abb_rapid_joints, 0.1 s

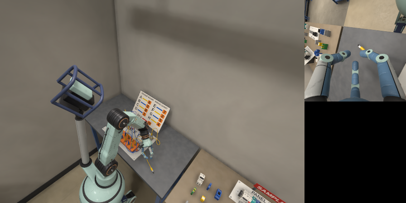R joints -2 7 130 -43 66 -40, 262 -147 127, -29 -63 -72, 20 69 -69, 27, tips 0 -22 147, 19 11 147, -18 11 147. Torso joints 262. Base. Camera -209 -497 1191, 60 48 -64, 67 -74 7
MoveAbsJ [-2.0,7.0,129.9,-43.5,65.7,-39.8], vmax, fine, tool0;
g_MoveTo 27.0;
Set_thumb [0.0,-21.7,146.7];
Set_index [18.6,10.8,146.7];
Set_middle [-18.3,10.8,146.7];
Set_torso [262.1];
Set_base [0.0,0.0,0.0];

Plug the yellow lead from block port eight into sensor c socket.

MoveAbsJ [-3.0,15.2,132.6,-52.3,62.1,-24.4], vmax, fine, tool0;
g_MoveTo 27.3;
Set_thumb [0.0,-21.7,146.1];
Set_index [19.2,10.4,146.5];
Set_middle [-18.5,11.0,146.8];
